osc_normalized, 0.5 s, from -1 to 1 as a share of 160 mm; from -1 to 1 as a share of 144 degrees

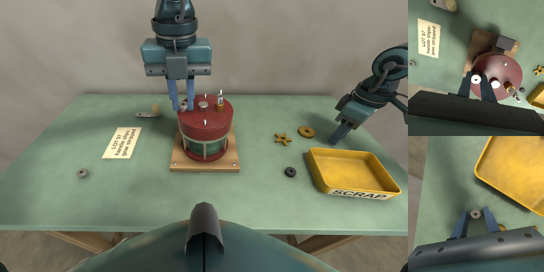R 437 -379 17, 0 -1 -100, -59 81 0, 34. L 407 45 150, 0 0 -100, 5 -100 0, 20. Base. Head 0 46. Camera 110 0 356, 70 0 -72, 0 -100 0

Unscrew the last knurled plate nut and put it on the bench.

[-0.007, 0.050, 0.619, 0.000, -0.001, 0.113, 0.39, 0.003, 0.000, 0.003, -0.001, 0.001, 0.442, 1.00, 0.000, 0.000, 0.000, 0.000, 0.000]
